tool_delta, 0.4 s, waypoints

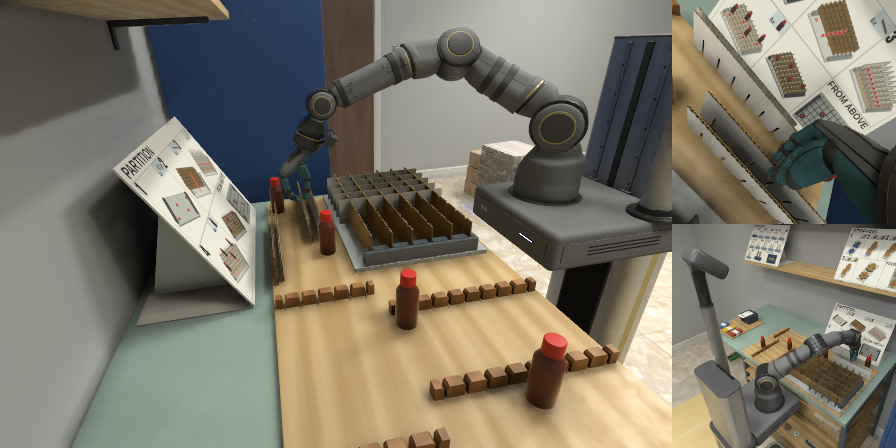R -100 328 829, 20 98 5, -95 21 -23, 7, tips 13 29 105, 18 49 105, 3 49 105. Base. Camera 402, -2 44 90, 100 5 0

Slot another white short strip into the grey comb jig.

R500505507500500500499t500500500i500500500m500500500 B500500500
